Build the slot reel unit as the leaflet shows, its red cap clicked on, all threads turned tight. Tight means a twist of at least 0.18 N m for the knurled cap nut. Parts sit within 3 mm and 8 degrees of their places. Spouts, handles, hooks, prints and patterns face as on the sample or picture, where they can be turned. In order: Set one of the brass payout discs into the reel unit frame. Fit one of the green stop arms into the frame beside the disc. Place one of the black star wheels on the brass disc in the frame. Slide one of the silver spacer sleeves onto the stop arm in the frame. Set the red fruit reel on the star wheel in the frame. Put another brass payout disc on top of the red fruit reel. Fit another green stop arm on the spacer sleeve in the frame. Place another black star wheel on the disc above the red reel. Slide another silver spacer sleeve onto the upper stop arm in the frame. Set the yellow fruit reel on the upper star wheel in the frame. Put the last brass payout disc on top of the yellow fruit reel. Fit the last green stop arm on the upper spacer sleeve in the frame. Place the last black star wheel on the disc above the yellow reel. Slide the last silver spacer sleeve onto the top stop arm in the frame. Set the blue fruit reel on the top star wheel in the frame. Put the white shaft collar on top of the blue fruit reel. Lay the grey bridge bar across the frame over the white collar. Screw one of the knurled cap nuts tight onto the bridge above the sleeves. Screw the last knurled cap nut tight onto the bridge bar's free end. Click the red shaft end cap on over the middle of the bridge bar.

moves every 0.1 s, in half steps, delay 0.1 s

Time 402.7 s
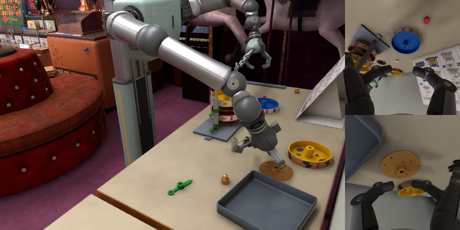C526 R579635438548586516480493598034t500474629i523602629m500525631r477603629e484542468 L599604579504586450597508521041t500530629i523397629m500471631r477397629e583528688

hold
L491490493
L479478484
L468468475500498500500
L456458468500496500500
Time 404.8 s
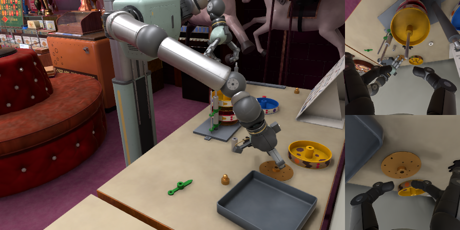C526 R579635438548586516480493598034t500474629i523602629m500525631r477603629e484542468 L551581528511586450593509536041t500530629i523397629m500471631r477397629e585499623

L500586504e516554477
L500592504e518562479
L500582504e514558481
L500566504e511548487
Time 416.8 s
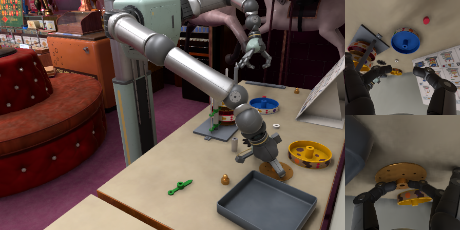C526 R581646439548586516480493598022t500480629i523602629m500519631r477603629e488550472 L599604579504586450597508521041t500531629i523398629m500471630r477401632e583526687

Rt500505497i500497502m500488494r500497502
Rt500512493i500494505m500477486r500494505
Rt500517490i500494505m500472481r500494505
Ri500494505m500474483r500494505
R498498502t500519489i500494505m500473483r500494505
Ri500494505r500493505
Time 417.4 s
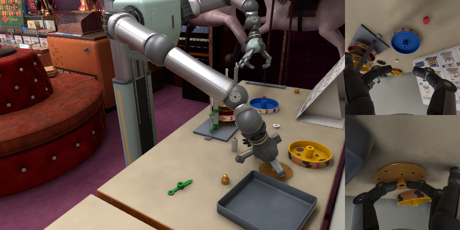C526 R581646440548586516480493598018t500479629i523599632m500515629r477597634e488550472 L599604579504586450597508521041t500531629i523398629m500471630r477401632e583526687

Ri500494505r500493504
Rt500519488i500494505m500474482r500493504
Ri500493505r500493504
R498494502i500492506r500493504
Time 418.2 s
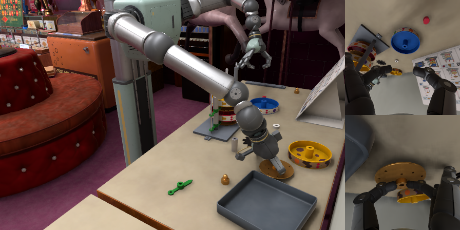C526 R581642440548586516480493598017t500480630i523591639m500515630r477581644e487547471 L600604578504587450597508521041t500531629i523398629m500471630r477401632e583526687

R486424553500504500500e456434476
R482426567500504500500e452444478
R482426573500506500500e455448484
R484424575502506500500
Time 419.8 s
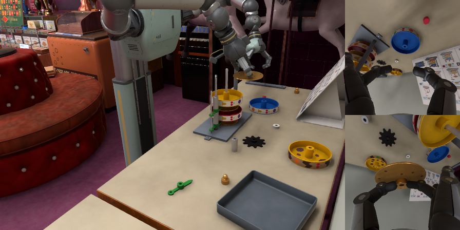C526 R566579499550586507497493600017t500480630i523589640m500515630r477580645e461507466 L599604579504586450597508521041t500531629i523398629m500471630r477401632e583526687

R460474595500506500500e518468520
R458484591500506500500e521472518
R461492581500504500500e524474520
R468504566502504500500e525482518
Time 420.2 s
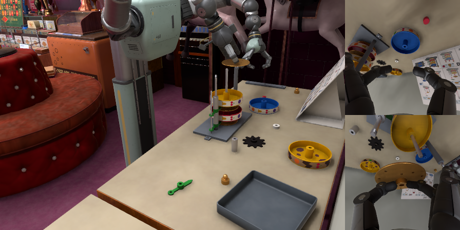C526 R558574519550586505502494600017t500480630i523589640m500515630r477580645e465499470 L599604579504586450597508521041t500531629i523398629m500471630r477401632e583526687

R476518544e525494514
R486524523t500519487m500474483r500499500
R491526509
R494518501500500500500
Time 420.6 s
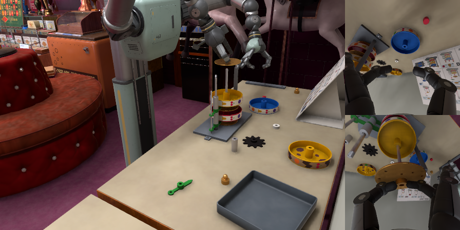C526 R553577530550586504504493600017t500480630i523589640m500515630r477579645e469497473 L600604579504586450597508521041t500531629i523398629m500471630r477401632e583526687

R496506500t500519486r500499500
hold
hold
hold
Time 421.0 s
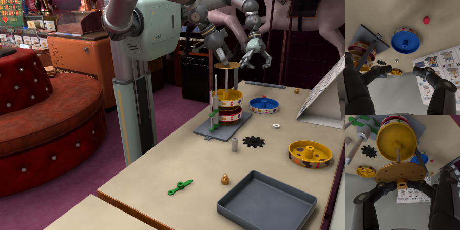C526 R553580530550586504504493600017t500481629i523589640m500515631r477578645e471498472 L599604579504586450597508521041t500531629i523398629m500471630r477401632e583526687

Ri500506495m500473482
Rt500518487
Ri500506495
Ri500507495
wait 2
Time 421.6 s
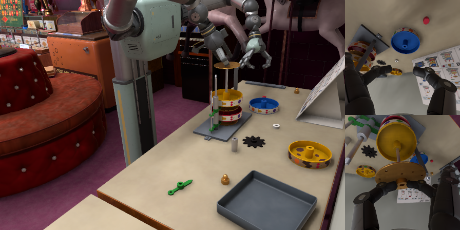C526 R553580530550586504504493600017t500481629i523593637m500515631r477578645e471498472 L600604579504586450597508521041t500531629i523398629m500471630r477401632e583526687

Ri500506495
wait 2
R496500500
R496504498
R494508498502500500500
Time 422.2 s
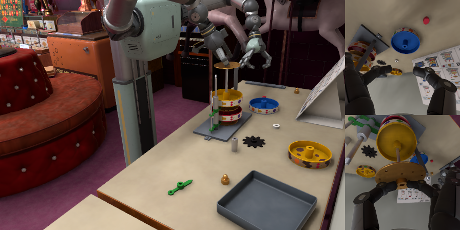C526 R553580530550586504504493600017t500481629i523598633m500515631r477578645e471498472 L600604579504586450597508521041t500531629i523398629m500471630r477401632e583526687

R494508498
R496508498
R496508500
R496508500
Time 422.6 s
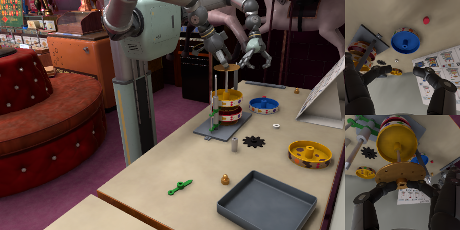C526 R552582530550586505504492600017t500481629i523599633m500515631r477578645e470500471 L599604579504586450597508521041t500531629i523398629m500471630r477401632e583526687

R496508500
R496506500
R496506500
R496504500
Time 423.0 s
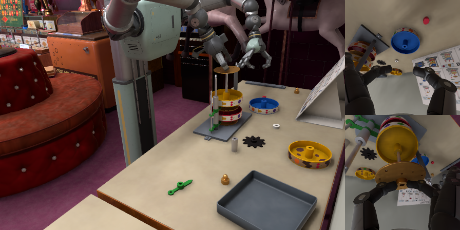C526 R552585530550586505504492600017t500481629i523599633m500516631r477578645e471501471 L600604579504586450597508521041t500531629i523398629m500471630r477401632e583526687

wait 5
R496496498
hold
hold
R494504498
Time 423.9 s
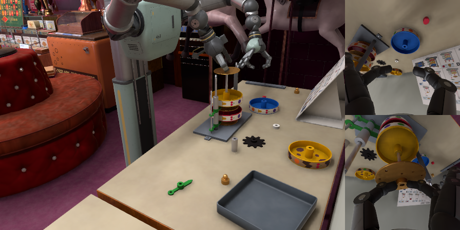C526 R552585530550586505504492600017t500481629i523599633m500516631r477578645e471502471 L600604579504586450597508521041t500531629i523398629m500471630r477401632e583526687

R494524498500504500500
R496550498500506502500
R496578498500508502500
R496588498500510500500
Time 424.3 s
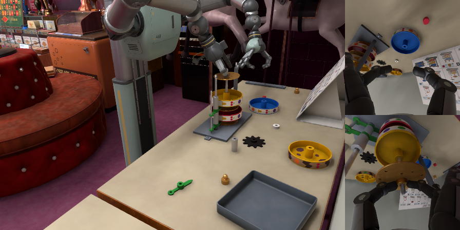C526 R552593530550587504507492599017t500481629i523599633m500516631r477578645e474505471 L599604579504586450597508521041t500531629i523398629m500471630r477401632e583526687

R494572500
R494546500498504498500
R494526500
R496514498500502500500
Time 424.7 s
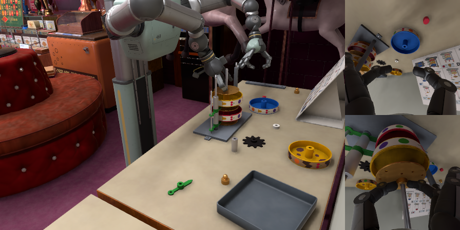C526 R552607530550586501511492599017t500481629i523599633m500516632r477578645e481515470 L600604579504586450597508521041t500531629i523398629m500471630r477401632e583526687

R496506498
hold
hold
Rt500516489i500504496m500475484
Rt500508496i500502498m500487494
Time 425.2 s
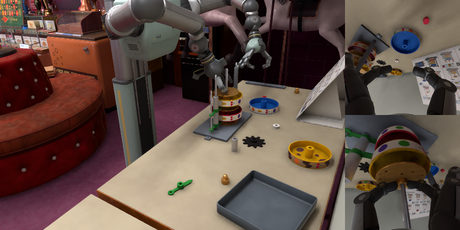C526 R552608530550586501512492599017t500481629i523599633m500516631r477578645e481516470 L600604579504586450597508521041t500531629i523398629m500471630r477401632e583526687

Rt500499500i500499500m500499500
Rm500501500
Rt500499500i500501499
Rt500499500
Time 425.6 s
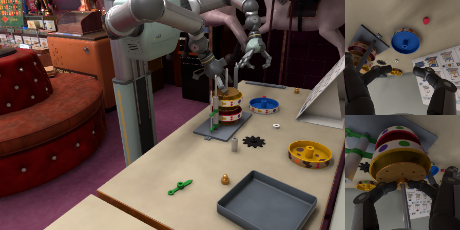C526 R552608530550587501512492599020t500480629i523595636m500518632r477578645e481516470 L599604579504586450597508521041t500531629i523398629m500471630r477401632e583526687

Rt500498500m500500499
Rt500494500i500505496m500505499r500505498
Rt500492500m500508499r500514492
Rt500495500m500508498r500517491
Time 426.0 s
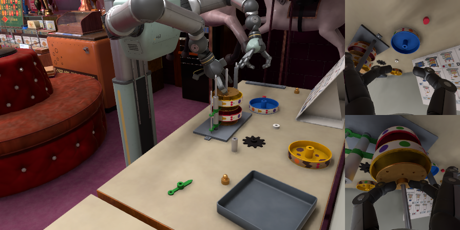C526 R552608529550587501512492599026t500478629i523596635m500521631r477580644e481516470 L600604579504586450597508521041t500531629i523398629m500471630r477401632e583526687

Ri500504496m500503499r500516490
Ri500504496r500512491
Rr500506495
hold
hold
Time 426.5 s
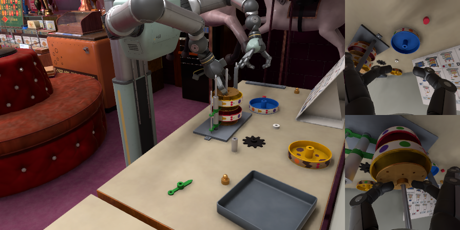C526 R552608529550587501512492599034t500474628i523598633m500526630r477597634e481516470 L599604579504586450597508521041t500531629i523398629m500471630r477401632e583526687

Rr500504496
Rr500504497
R498488500
R498472500m500499500
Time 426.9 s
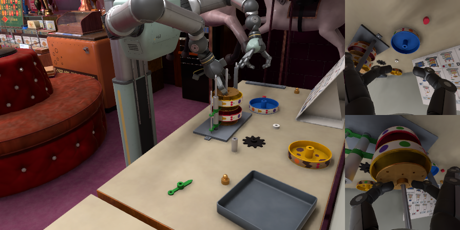C526 R552608529550587501512492599034t500474629i523598633m500525630r477601631e481516470 L600604579504586450597508521041t500531629i523398629m500471630r477401632e583526687

R498452502
R498432500e481454506
R498416500e473444508
R496406500e469444509
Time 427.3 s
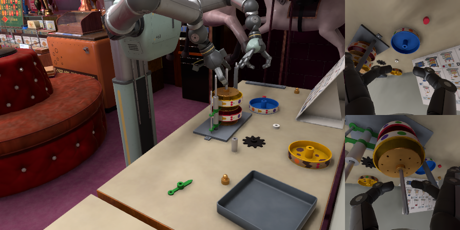C526 R552596529550586501512492599033t500474629i523598633m500525630r477603629e479510471 L600604579504586450597508521041t500531629i523398629m500471630r477401632e583526687

R496418500e469456505
R495434494e472470502
R486458477500498500500e459488489
R474480456
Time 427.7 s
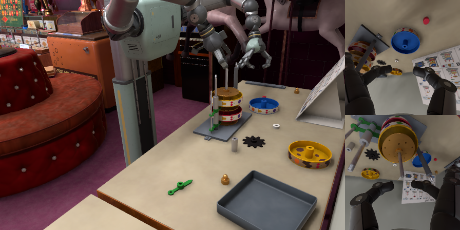C526 R551580528550587501512492599033t500474629i523598633m500525630r477603629e472499472 L600603579504586450597508521041t500531629i523398629m500471630r477401632e583526687

R459492434502496500500
R449498415502494500500
R438502399500494500500
R435504390498494500500e371554477
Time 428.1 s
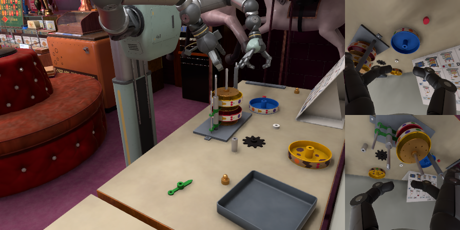C526 R543579512550586503508492599033t500474629i523598633m500525630r477603629e453505465 L600604579504586450597508521041t500531629i523398629m500471630r477401632e583526687

R435512390500494500500e376558490
R435524388500494500500e384566498
R439542391500492500500e401568506
R445554393498492500500e423558512
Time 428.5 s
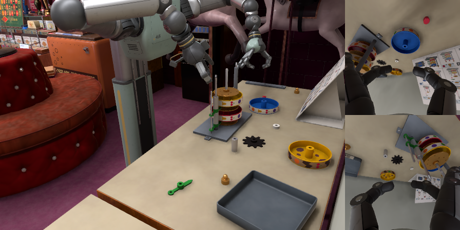C526 R529583488550586506503492600033t500474629i523598633m500525630r477603629e425518462 L599603579504586450597508521041t500531629i523398629m500471630r477401632e583526687

R448564397498494502500
R450568404498494502500
R448572403498494500500
R450570404498494500500
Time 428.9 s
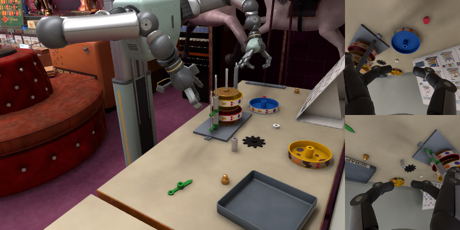C526 R519597465549587508498492600033t500474629i523598633m500525630r477603629e410530464 L599604579504586450597508521041t500531629i523398629m500471630r477401632e583526687

R448572401498492500500
R450572402498492500500
R448572401498494500500
R452566406498494500500
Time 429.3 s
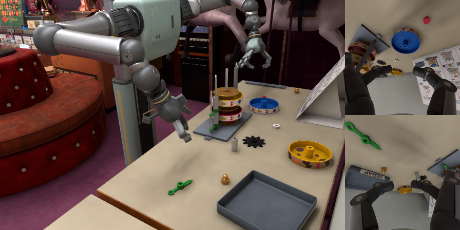C526 R508613442549586511492492599033t500474629i523598633m500525630r477603629e406536466 L599603578504586450597508521041t500531629i523398629m500471630r477401632e583526687

R455564414498494500500
R462558427498496500500
R474550452498498500500
R484546475
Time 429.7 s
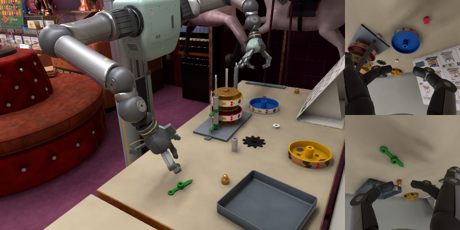C526 R500627424549586513488492599033t500474629i523598633m500525630r477603629e410537464 L599603578504587450597508521041t500531629i523398629m500471630r477401632e583526687

R493534491
R496526500498500500500
R500514504
hold
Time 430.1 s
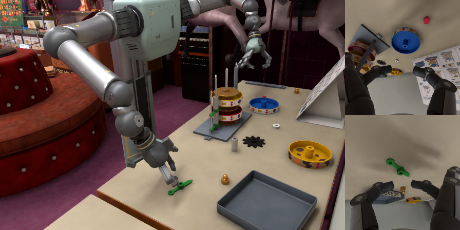C526 R499635422549586513487493599033t500474629i523598633m500525630r477603629e414538463 L599603578504587450597508521041t500531629i523398629m500471630r477401632e583526687

hold
hold
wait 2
R502496504
hold
